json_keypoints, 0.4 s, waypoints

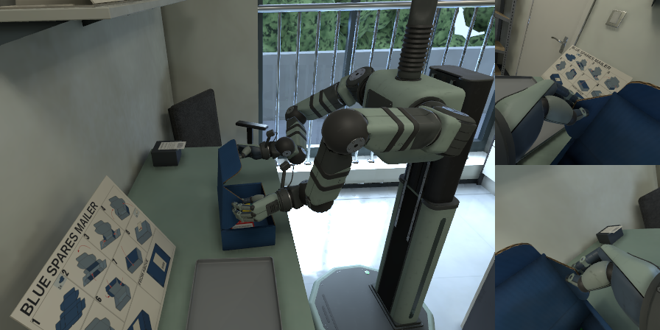R 565 -134 176, 82 54 -20, 55 -84 -1, 0, tips 13 31 104, 18 41 105, 4 41 104, -11 41 102. L 569 136 177, 83 -52 -21, -53 -85 -1, 0, tips 13 -33 104, 16 -42 104, 1 -43 106, -10 -44 102. Base. Camera 620 853 693, -10 -87 -48, -99 13 -2
{"right": {"points": [466.6, -197.9, 200.8, 559.4, -125.2, 176.4, 570.3, -141.9, 176.3], "thumb": [13.3, 30.9, 103.9], "index": [18.1, 40.7, 105.0], "middle": [4.2, 41.3, 103.5], "ring": [-10.7, 40.7, 101.9]}, "left": {"points": [469.7, 198.0, 202.2, 564.0, 127.5, 176.8, 574.6, 144.4, 177.1], "thumb": [12.6, -32.5, 104.3], "index": [16.3, -42.0, 103.7], "middle": [1.2, -42.7, 105.6], "ring": [-10.5, -43.8, 101.9]}, "base": [0.0, 0.0, 0.000]}

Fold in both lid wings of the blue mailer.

{"right": {"points": [444.3, -159.0, 188.0, 547.7, -100.6, 168.3, 556.1, -118.7, 168.4], "thumb": [16.5, 59.1, 89.1], "index": [15.0, 22.2, 94.9], "middle": [3.8, 36.9, 100.4], "ring": [-9.8, 36.9, 99.9]}, "left": {"points": [448.1, 155.6, 189.4, 551.0, 96.5, 169.0, 559.4, 114.6, 169.0], "thumb": [16.6, -61.1, 89.2], "index": [16.6, -29.5, 97.1], "middle": [4.6, -32.0, 99.9], "ring": [-9.5, -38.5, 99.6]}, "base": [-0.1, -0.4, 0.000]}
